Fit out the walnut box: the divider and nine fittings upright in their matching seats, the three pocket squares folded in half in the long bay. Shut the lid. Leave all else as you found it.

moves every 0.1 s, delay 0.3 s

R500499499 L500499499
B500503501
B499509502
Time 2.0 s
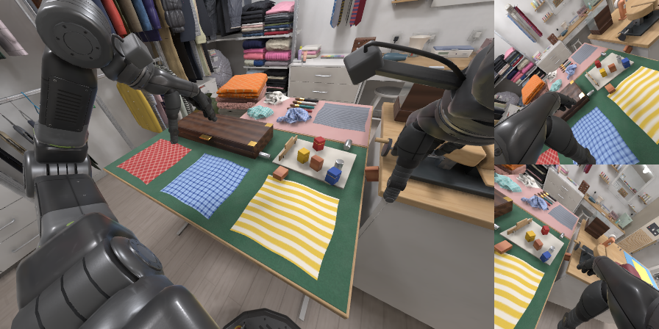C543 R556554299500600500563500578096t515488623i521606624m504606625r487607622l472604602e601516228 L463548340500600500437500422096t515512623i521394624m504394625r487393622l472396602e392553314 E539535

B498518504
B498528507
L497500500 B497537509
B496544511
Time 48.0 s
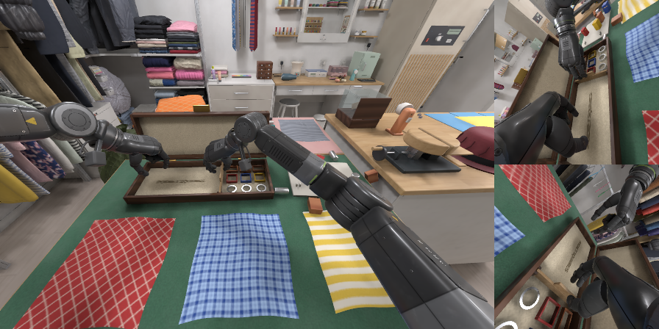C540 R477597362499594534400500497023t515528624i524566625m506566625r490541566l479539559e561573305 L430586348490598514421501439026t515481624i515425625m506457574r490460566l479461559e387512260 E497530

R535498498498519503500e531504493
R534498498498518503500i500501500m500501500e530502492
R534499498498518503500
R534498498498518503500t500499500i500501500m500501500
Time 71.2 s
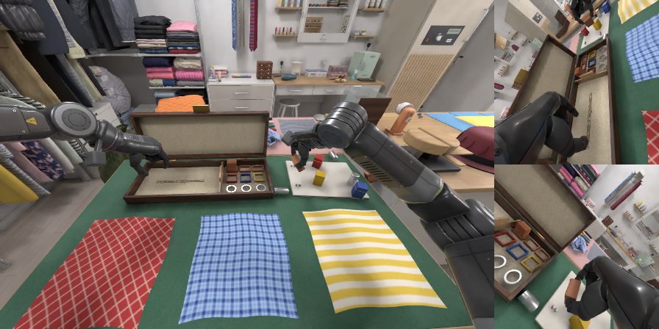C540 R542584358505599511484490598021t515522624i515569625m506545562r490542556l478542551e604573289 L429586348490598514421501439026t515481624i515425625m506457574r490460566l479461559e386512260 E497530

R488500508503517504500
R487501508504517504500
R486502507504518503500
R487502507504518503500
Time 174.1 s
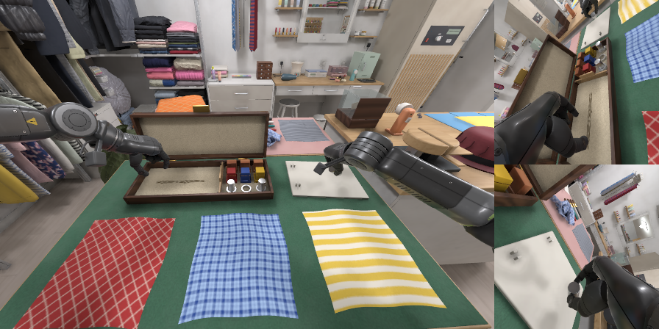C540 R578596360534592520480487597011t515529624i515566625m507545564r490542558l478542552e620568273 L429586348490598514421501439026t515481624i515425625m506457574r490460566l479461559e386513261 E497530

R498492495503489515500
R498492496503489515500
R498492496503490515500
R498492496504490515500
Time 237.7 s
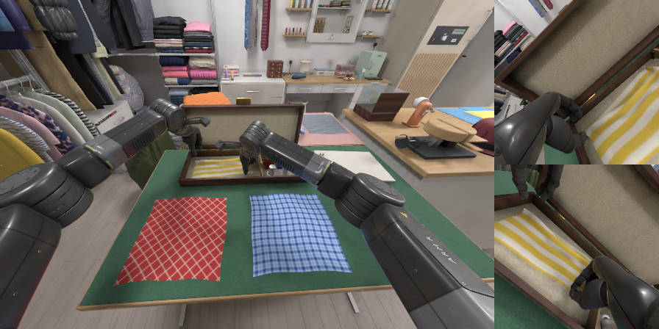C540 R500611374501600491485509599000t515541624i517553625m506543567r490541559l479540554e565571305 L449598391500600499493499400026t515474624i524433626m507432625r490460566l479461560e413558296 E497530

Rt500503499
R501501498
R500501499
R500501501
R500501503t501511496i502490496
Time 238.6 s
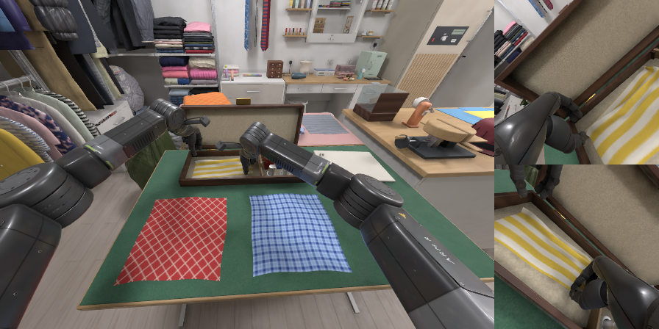C540 R500613375501600491485509599000t514541624i517551625m506543568r490541561l478540555e564572305 L449598392500600499493499400026t515474624i524433626m507432625r490460566l479461560e413558297 E497530

R501500504t503520492i503483492m500501498l500501498
R501500503m500501498r500501498
Rt504520492
hold
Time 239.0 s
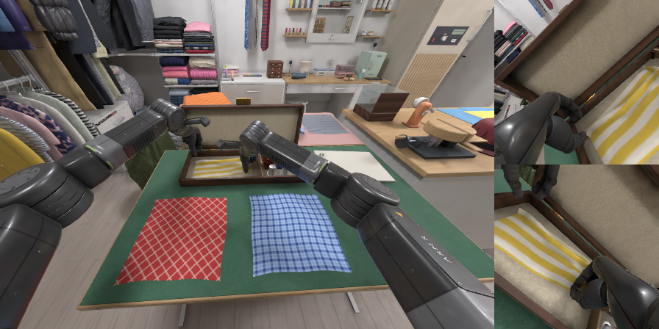C540 R500613378501600491485509599000t513541624i517550624m506544564r490542557l478542552e562571305 L449598392500600499493499400026t515474624i524433626m507432625r490460566l479461560e413558297 E497530

Ri502483492
hold
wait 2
R501497498
R501493497t504516494i503486494m500500501r500500501l501499501
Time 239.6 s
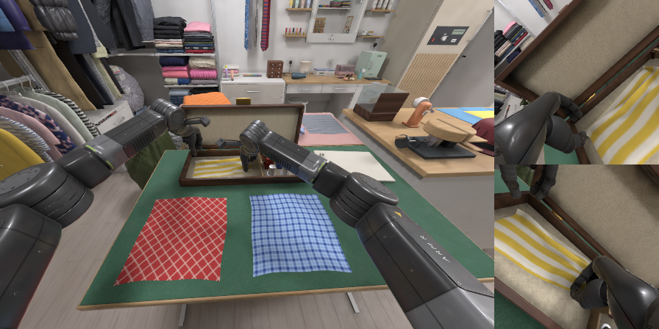C540 R500612378501600491485509599000t513542624i517550625m506545563r490543556l478542551e562571305 L449598392500600499493499400026t515474624i524433626m507432625r490460566l479461560e413558297 E497530

R501493498t503506498i501495498m500498504r500497503
Rt502497500i499504500m500499507r500498508l501497505
Rt501495500i498506500r500498508l501498506
Rm500500506l500499505
Rt500497501m500500502l500500503
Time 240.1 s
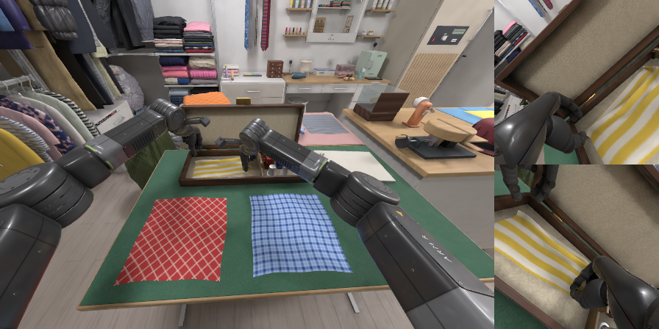C540 R500611378501600491485509599000t514542624i518551625m506544564r490542557l478541552e562571305 L449598391500600499493499400026t515474624i524433626m507432625r490460566l479461560e413558296 E497530

R501495498t500497501i499503501m500500502r500500502 L500498496
R503490497i499502500m500500502r500500501l501500502 L499496490
R504482496t500496500i499504500 L498493482t500502500i500498500m500499500
R505475495m500500502l500500501 L496490474
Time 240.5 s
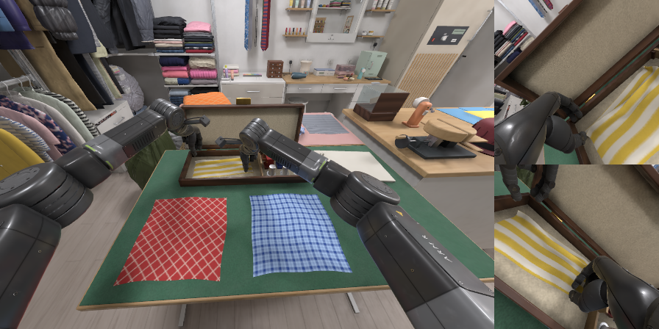C540 R500611378501600491485509599000t515537624i517557625m506543572r490540565l478539558e562571305 L449598391500600499493499400026t515474624i524433626m507432625r490460566l479461560e413558296 E497530

R509471491t500496500i499504500 L500490467t500504500i500496500m500496500e474496486
R516473484501500500500t500494500i499506500 L509492460
R523479477502500500500 L518495456t500504500i500496500m500496500
R529486471502500501500t501492500i500508500 L524497456t500504500i500497500m500497500
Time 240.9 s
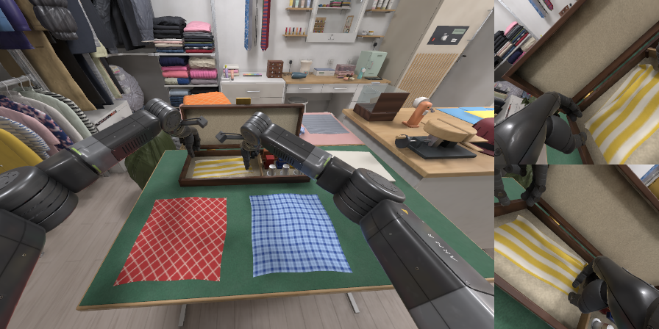C540 R501605377501600491485509599003t515534624i516560625m506543574r490540566l479539560e563568306 L448596385500600500493500400028t515475624i524431626m507432625r490460566l479461560e406558293 E497530

R533492468502500501500t501497500i500504500 L527498457t500504500i500496500m500496500
R535496465502500500500t500493500i500507500e546504485 L528499456t500504500i500496500m500496500e494498496
R536497464502500500500t500497500i500503500 L528500456t501504500i500496500m500496500e497497498
R536499464502500500500t500492500i500508500 L529501459t501504500i500496500m500496500e501499501
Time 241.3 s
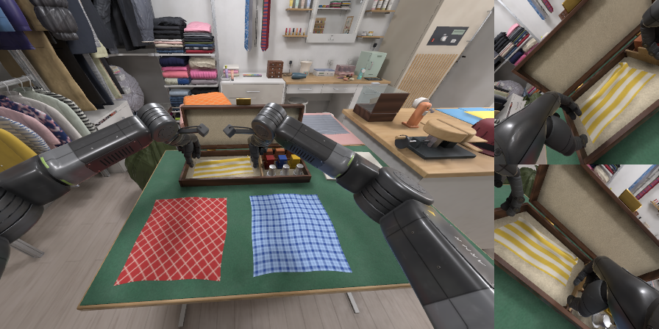C540 R509596369501600494485506599013t515527624i515566625m506544574r490540566l478539560e576567304 L454594368500600500493500400037t515479624i524427626m507427625r490460566l479461560e396557287 E497530

R536502464t500497500i500503500 L533503462t500504500i500497500m500497500e509500506
R535505465501500500500t500492500i500507500 L536507465t500503500i500497500m500497500
R535507466t500497500i500503500 L538508468t500503500i500497500m500497500
R535510466t500493500i500506500 L539510468
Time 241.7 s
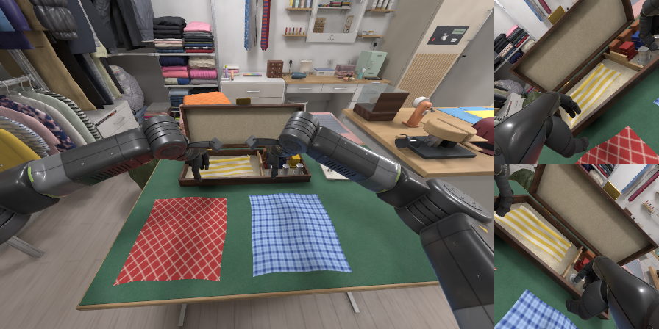C540 R524594354501600499485501599022t515521625i515573625m506544574r490540566l478539560e595568296 L465594350501600500493500400047t515484624i524422626m507422625r490460566l479461560e394556286 E497530

R535510466t500497500i500503500 L539509469t500502500i500498500m500498500
R535510466t500495500i500505500 L539509469
R534510466 L538509468500500500500t500502500i500498500m500498500e533502516
R533510467t500496500i500504500 L538509468
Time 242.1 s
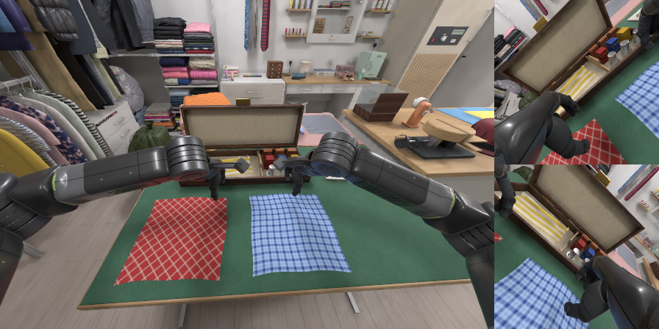C540 R538598340501600500486500599031t515515625i515579625m506544574r490540566l478539560e611571284 L480598337500600500493500400054t515487625i524419626m507418625r490460566l479461560e401558291 E497530

R530511471t500497500i500503500 L535509471t500502500i500498500
R526513475 L532512475
R517516482 L524517482
R508519490 L514521491
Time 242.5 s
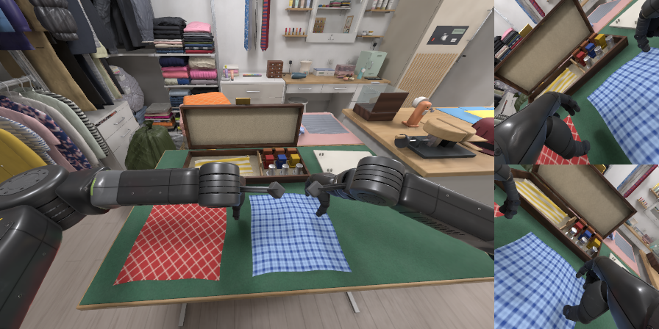C540 R552602326501600500486500599039t515510625i515584625m506544574r490540566l478539560e625569266 L496602324500600500494500400057t515489625i524417626m507417625r490460566l479461560e415559298 E497530

R501518497 L506519497
R499513499 L502514500500500500500
R499507499 L501507499
L500502499
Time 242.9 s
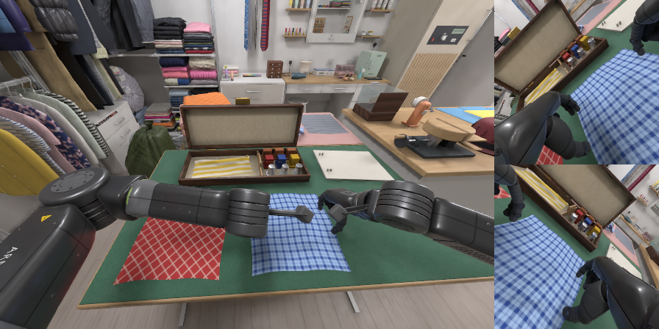C540 R560609319501600500485500599042t515508625i515586625m506544574r490540566l478539560e631567253 L506609316500600500493500400059t515490625i524416626m507416625r490460566l479461560e425564301 E497530

hold
hold
L499499499
hold
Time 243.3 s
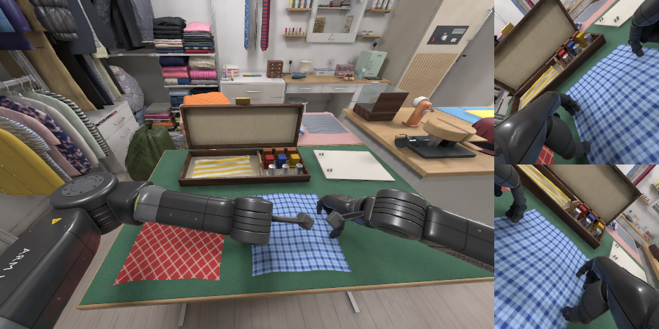C540 R560613318501600499485501599042t515508625i515586625m506544574r490540566l478539560e631568253 L507613316500600500493500400059t515490625i524416626m507416625r490460566l479461560e427567301 E497530

R498498500 L499499499
L498499500
R498499500
hold
hold
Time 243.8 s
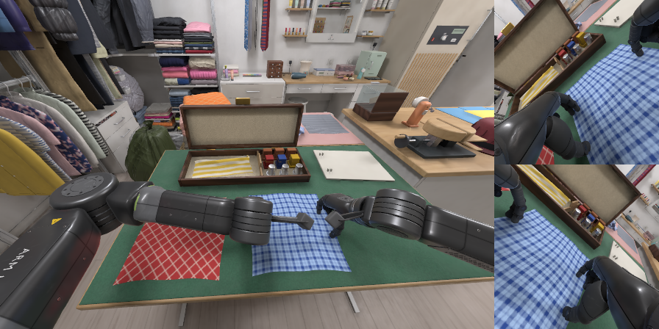C540 R560613319501600500485501599042t515508625i515586625m506544574r490540566l478539560e631568253 L507613316500600500493500400059t515490625i524416626m507416625r490460566l479461560e427567301 E497530

hold
R500499499 L500500500
R501501499501500501500 L500502501501500500500
R502502499502500501500 L501503501
R501502499 L500502500
R500501499 L500502499
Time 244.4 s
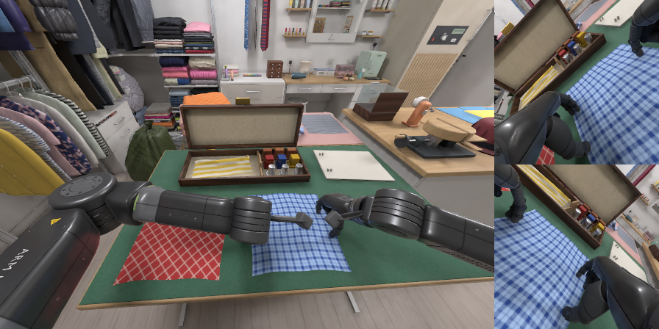C540 R560613319501600500485501599042t515508625i515586625m506544574r490540566l478539560e631568253 L507613317500600500493500400059t515490625i524416626m507416625r490460566l479461560e426567300 E497530

R499501499 L499502499
R499502499 Lm500499500
hold
R500501499t501499500
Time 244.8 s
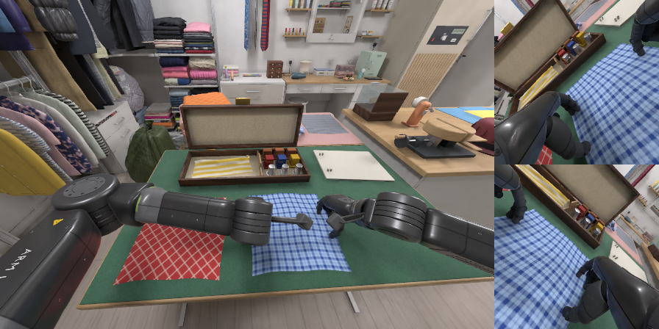C540 R561614319500600501485499599042t515508625i515586625m506544574r490540566l478539560e631568252 L508614317500600501494501400059t515490625i524416626m507416625r490460566l479461560e427567301 E497530

hold
Lm499499501
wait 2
Rt500505500i500494500 Lt500495500i500505500m500505500
Rt500511500i500489500 Lt501489500i500511500m500511500
Rt500511500i500488500 L499501499t501488500i500512500m500512500
Rt500506500i500495500 Lt500489500i500505500m500504500
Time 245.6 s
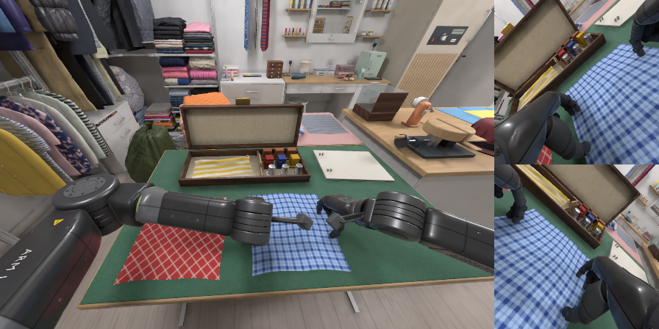C540 R561614319500600501485499599042t515508624i515586625m506544574r490540566l478539560e631568252 L508614317500600501493501400059t514491624i524416626m506416625r490460566l479461560e427567301 E497530

Rt500499500i500495500 Lt500496500i500504500m500495500
Rt501507500i501493499m500500499r500500499l501500499 Lt500496500
R499500501t501516498i501486497m500500497r500500497l501500497 Lt500495500
Rt501524497i502481495
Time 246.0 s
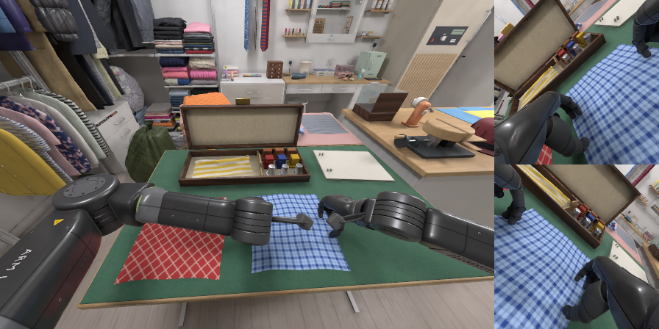C540 R561614319500600501485499599034t515511625i515575625m506543574r490540566l478539560e631568252 L508614317500600501493501400043t515483625i524425626m506425625r490460566l479461560e427567301 E497530

Rt502523497i502484496m500500497r500500497l501500497 Lt501491498i499505499m500505499r500500499l500500499
R499499500500500500500t500497501i499510503m500500503r500500502l500500502 L499499500t502483496i499509498m500509498r500500497l500500497
Rt499495502i498510504m500500503 Lt502478495i499512498m500512498
Rt499502500i499500501m500500501r500501501l500500501 Lt501484496i499510498m500509498r500500497l501500497
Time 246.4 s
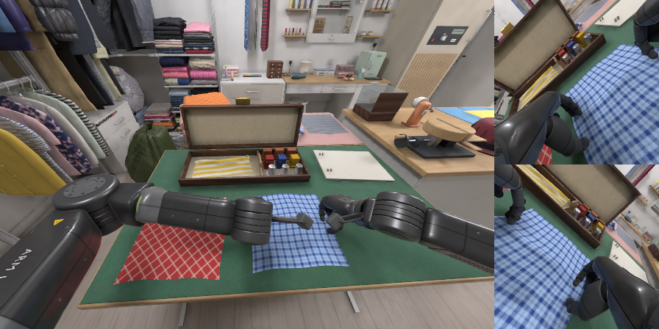C540 R561614319500600501485499599010t515526623i517558622m506543571r490540563l479539557e631568252 L508614317500600500494500400046t514483625i524426626m506419625r490460566l479461560e427567301 E497530

Rt501514496i502484495m500500497r500500497l500500498 L499499498t500490498i499508499m500507499r500500497l501499497
Rt501518495i503481494r500500497l501500497 Lt500493499i500506499m500506500
Rt499495502i498509502m500500499r500500499l501500500 Li500505499m500504500r500500497l500500498
Rt499484504i498520505m500500502r500500502l500500502 Lt500501501i500502500r500499497l500500498
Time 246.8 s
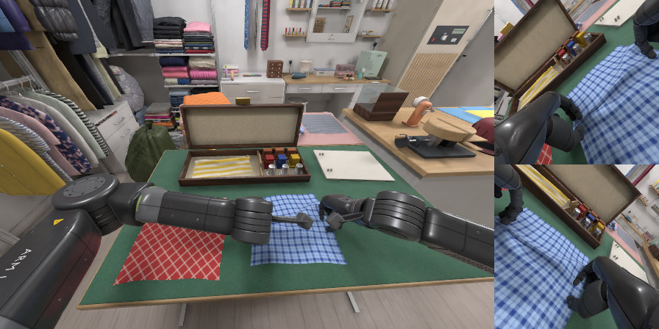C540 R560614319500600501485499599008t515529623i516561624m506543573r490540565l479539559e631568252 L508614317500600500493500400012t516461620i523438624m506431623r490460562l479461556e427567300 E497530

Ri498519504 Lt499504502i500501501m500500501l500500498
Rt500490501m500500502r500500502 Lt499506502m500499501r500499498l500499498
Rt500493501m500500502r500500502l500500501 Lt499505502i501500501m500499501r500499499
Rt500494500i499503500 Lt500504502l500499500
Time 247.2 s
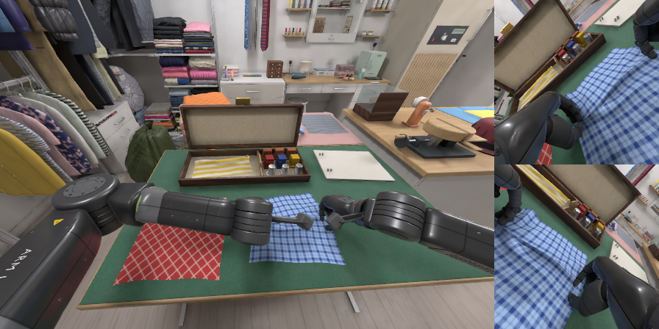C540 R560614319500600501485499599011t515529624i516566625m507543572r490540564l479539558e631568252 L508614317500600500493500400004t516459621i523442623m506436623r490460559l479460553e427567301 E497530

Rt500494501 Lt500509502i501492501m500499501r500501506l500501506
Rt500495500i499503500 Lt500514501i500487500m500494501
Ri500501500 Lt500512501i500488501m500494501l500501504
Li500493500r500500502l500500502
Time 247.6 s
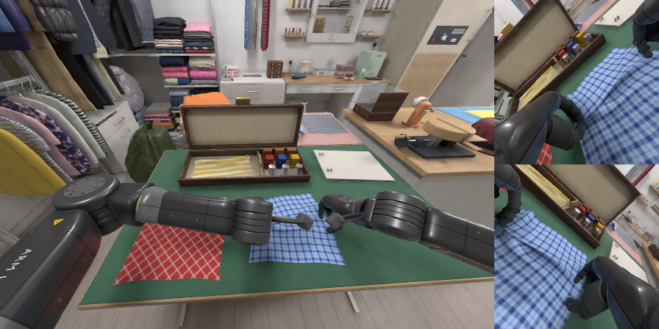C540 R560614319500600501485499599019t515523624i515570625m507543574r490540566l479539559e631568252 L508614317500600500493500400011t515465623i523442625m506435624r490459558l478459552e427567301 E497530

Ri500499500 Lt500504500r500500502l500500502
hold
Lr500500502
Lt500500501l501500501
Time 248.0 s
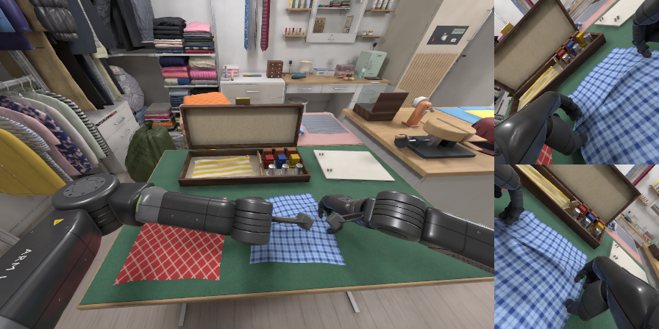C540 R560614319500600501485499599022t515521624i515572626m507543575r490540566l479539559e631568252 L508614317500600500493500400032t515477624i524429625m506429625r490460564l478461558e427567300 E497530

Rt499498501 Lt500499500
R499498499t499495501i500502500 Lt500496500i500503500m500504500
R499494500i500503500 Lt500495500i500504500m500505500
R499489502t500493500i500504500 Lm500505500
R499486505t500495500i500506500 Lt500495500i500504500m500505500
R499488506t501498500 Lt500495500i500504500m500505500
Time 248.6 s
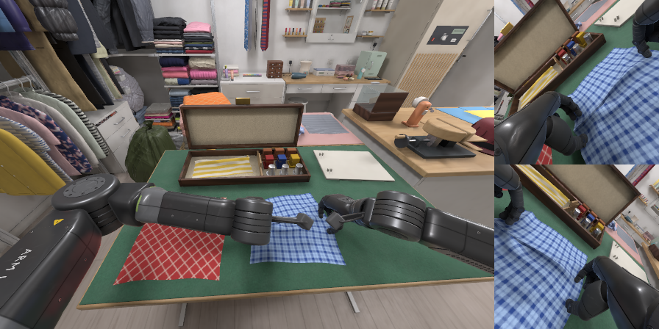C540 R560614319500600501485499599022t515520625i515572626m507543575r490540566l479539559e631568252 L508614317500600500493500400033t515477624i524429625m506430625r490460566l479461560e427567301 E497530

R499493504 Lt500495500i500504500m500505500
R499497501 Lt500494500i500504500m500505500
Lt500494499i500504500m500505500
Lt500493499i500504500m500505500
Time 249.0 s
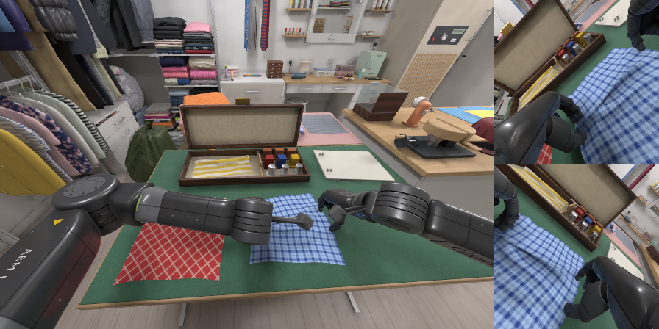C540 R560610321500600501485499599033t515513625i515578626m507543575r490540566l479539559e631568254 L508614317500600500493500400022t515473625i524435625m506437625r490460566l479461560e427567301 E497530

Lt500494500i500504500m500505500
Li500504500m500505500
Lt500495500i500505500m500505500
Lt500493499i500505500m500505500
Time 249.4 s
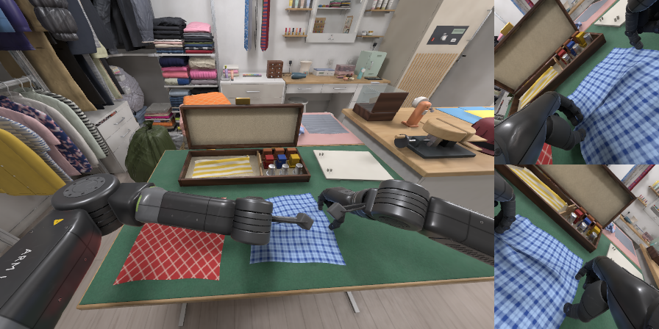C540 R560609321500600501485499599032t515514625i515579626m507543575r490540566l479539559e631568254 L508614317500600500493500400011t515467624i524440625m506443625r490460566l479461560e427567301 E497530

Ri500501500 Lt500492499i500505500m500506500
Rt500496500i501506501m499500508 Li500506500
Rt500487500i504515501m498510529 Li500506499
Rt500479499i507522499m499537546 Lt500497499i499507498m500502499
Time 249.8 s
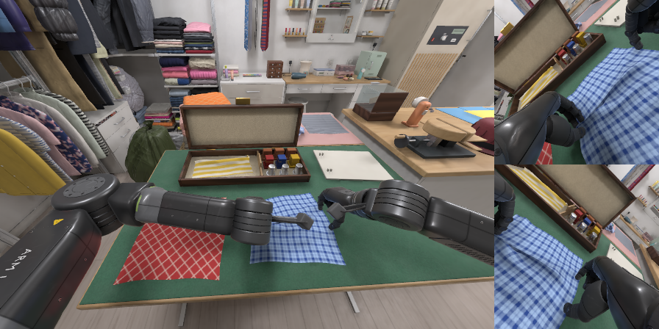C540 R560609321500600501485499599032t515514625i515579626m507543575r490540566l479539559e631568254 L508614317500600500493500400003t515464625i524444626m506448626r490460566l479461560e427567301 E497530

Rt500480499i506519498m500560540 Lt500490497i498504498m500505497r500500499l500500499
Rt500486498i505512498m502545521 Lr500500497l500500497
Rm502526503
Rm501511499 Lr500500497l500500497
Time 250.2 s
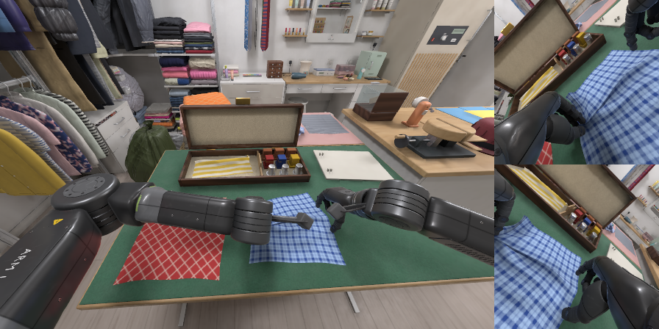C540 R560610321500600501485499599057t515502625i519594627m505553605r490540566l479539559e631568254 L508614317500600500494500400000t515463626i525450626m506450627r490460566l479461560e427567301 E497530

hold
Lt500488497i499504499m499506497r499499498
Lt501481493i498507497m498509495l500499499
R499499501t500509502i500495501m500495500 Lt502475490i497510496m498512493r500499498l500499498
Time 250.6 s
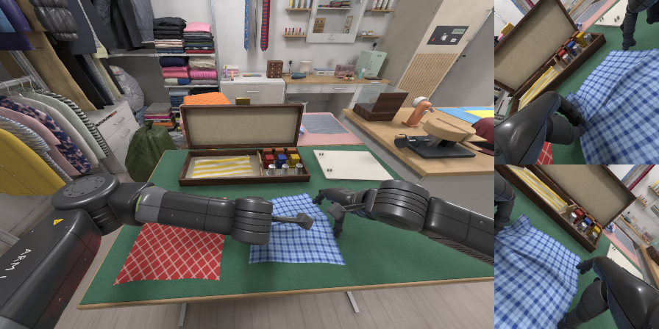C540 R560609321500600501485499599096t515488623i523604625m507602626r490540566l479539559e631568254 L508614317500600500494500400000t515463625i523449625m507450626r491460563l479461557e427567301 E497530

R499499503t500514502i500490501m500490500 Lr500499497
R498498504t500515501i500490500m500488500 Ll501499498
Rt500510500m500488500 Lm503509495r500499497l500499498
R499499500t500508499i500493499m500488500 Ll500499498
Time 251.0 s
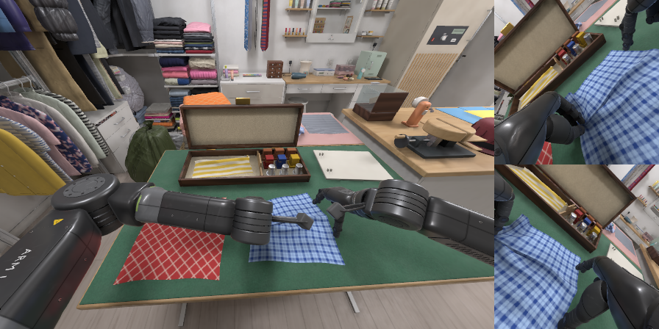C540 R560610322500600501485499599094t515493624i523600626m507603625r490540566l479539559e631568254 L508614317500600500493500400000t515461625i523449626m503452625r490459561l478460555e427567301 E497530

Rt500503500i500496500m500495500 Lr500499498l500499498
R500501500t500503500i500496500m500495500
R499502500t499500500i500501500m500499500
R499502499t500505500i500498500m500497500r500500499 Lr500499499
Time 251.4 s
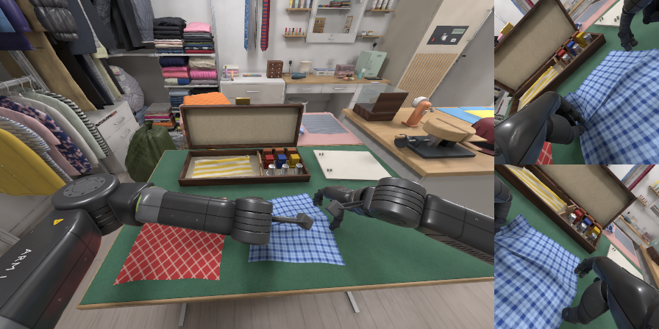C540 R560609323500600501485499599067t515507625i523589625m507588625r490540566l479539559e630568255 L508614317500600500493500400000t515461625i523449626m502453625r490458557l478458552e427567301 E497530

R499503499t500499500i501500500m500499500r499500500
R499504499t500501500i500499500m500499500
R499504499t500508499i500496500m500495499r500500499l500500499
R499503499t500500499i500497500m500499500r501500500l501500500
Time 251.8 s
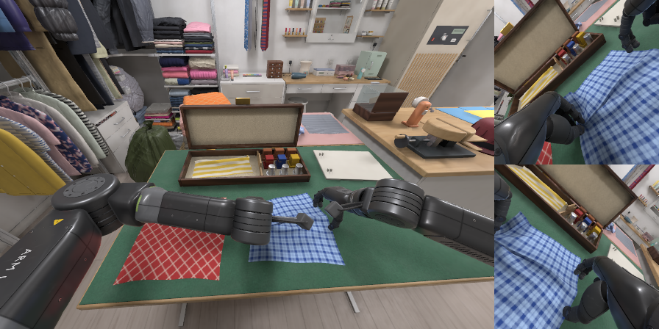C540 R560611323500600501485499599062t515510625i523588626m506585625r490540566l479539559e630569255 L508614317500600500493500400000t515461625i523449626m502453625r490457556l478458551e427567301 E497530

Rt500498500m500501500
R500501499r500500501l500500501
hold
hold
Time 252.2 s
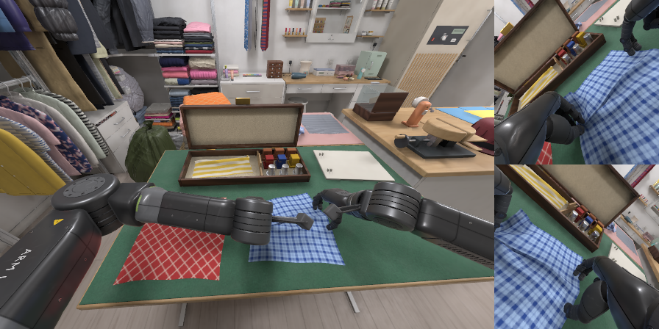C540 R560613323500600501485499599056t515513624i524585626m506582625r490540566l479539559e630569255 L508614317500600500493500400000t515461625i523449626m502453625r490457556l478458551e427567301 E497530

hold
R495499499
R492499499
hold
hold
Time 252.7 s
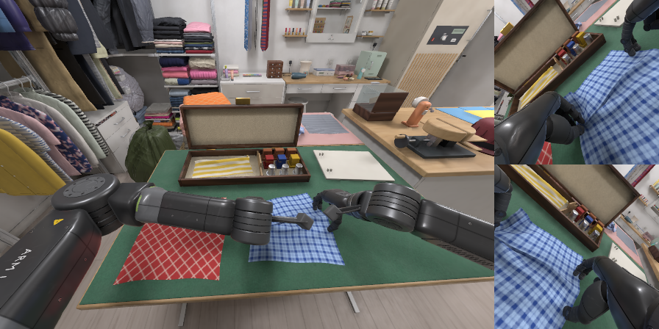C540 R560613323500600501485499599061t515509624i524585626m506584625r490540566l478539560e630569255 L508614317500600500493500400000t515461625i523449626m502453625r490457556l478458551e427567301 E497530

hold
hold
hold
R499501499
R499502499
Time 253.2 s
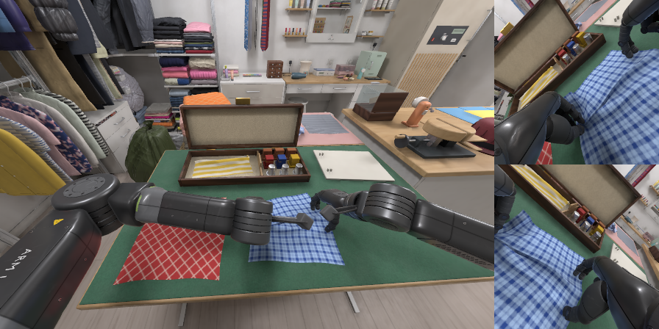C540 R558613323500600501485499599061t515509624i524585626m506584625r490540566l478539560e629570256 L508614317500600500493500400000t515461625i523449626m502453625r490457556l478458551e427567301 E497530

R499503499
R499502500
R499501500
R499502499
hold
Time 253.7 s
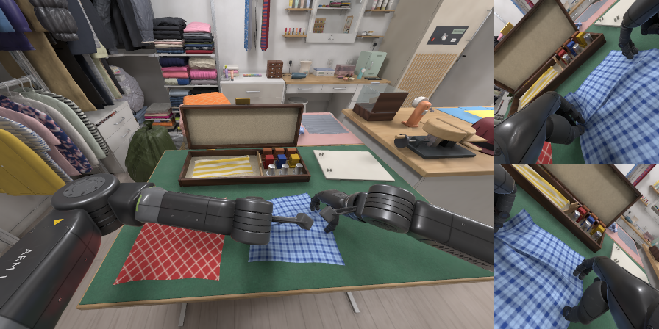C540 R558614323500600501485499599061t515509624i524585626m506584625r490540566l478539560e629570256 L508614317500600500493500400000t515461625i523449626m502453625r490457556l478458551e427567301 E497530

R499501499t501501500
Rt501501500
hold
Rt501502500
hold
Rm500501501
Rt501506500i500496500m500495501
Rm500495500
Rt500505500i500495500m500495500
Rt500505500i500495500m500495500
Ri500495500m500495500
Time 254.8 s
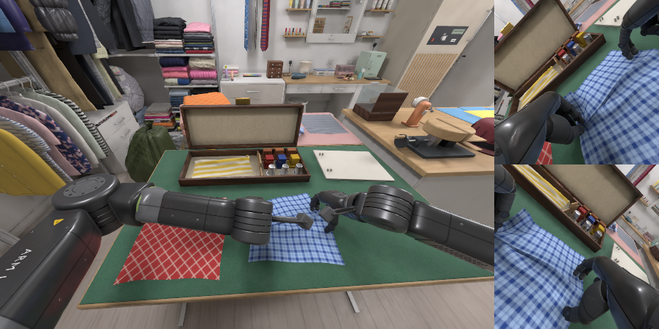C540 R558614323500600501485499599060t515509624i524584626m506584625r490540566l478539560e629571256 L508614317500600500493500400000t515461625i523449626m502453625r490457556l478458551e427567301 E497530

Ri500495500m500495500
Rt500505500i500495500m500495500
R500501499i500494500m500494500
Ri500494500
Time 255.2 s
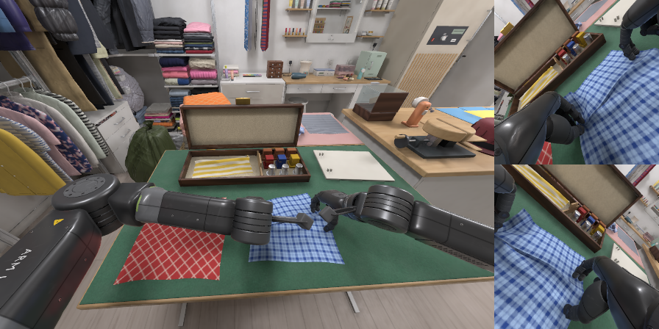C540 R558614323500600501485499599052t515512624i524577626m506581626r490540566l478539560e629571256 L508614317500600500493500400000t515461625i523449626m502453625r490457556l478458551e427567301 E497530

Rt500505500i500494500m500494500
Rt500505500i500494500m500494500
R499501498i500494500m500494500
Rt500506500i500494500m500499500
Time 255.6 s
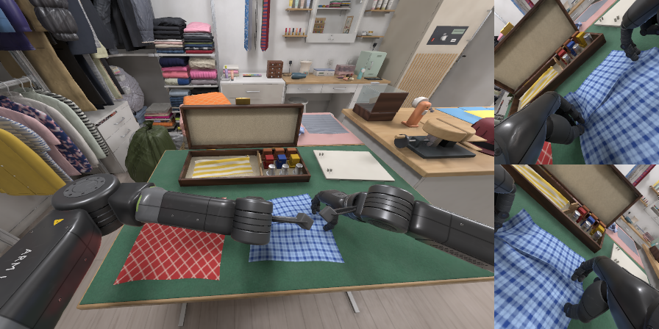C540 R558614323500600501485499599045t515514625i524570626m506578626r490540566l478539560e629571256 L508614317500600500493500400000t515461625i523449626m502453625r490457556l478458551e427567301 E497530

Rt500506500i500494500m500500499
Rt500506500i500494500
Rt500507500i500494500
Rt501507500i500493500
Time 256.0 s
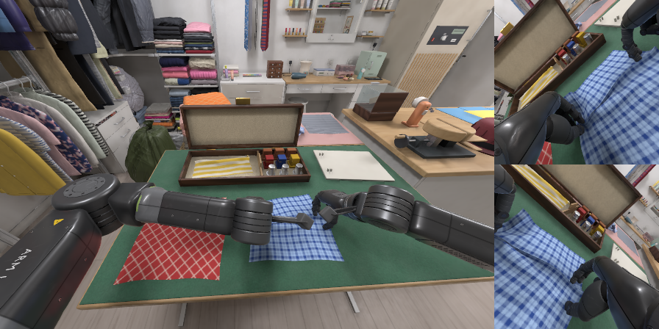C540 R558614323500600501485499599036t515518625i524563626m507575626r490540566l478539560e629571256 L508614317500600500493500400000t515461625i523449626m502453625r490457556l478458551e427567301 E497530

Rt501505499i500493499
R500501500t501503499i500492499
Ri500493499
Rt500504499i499497499
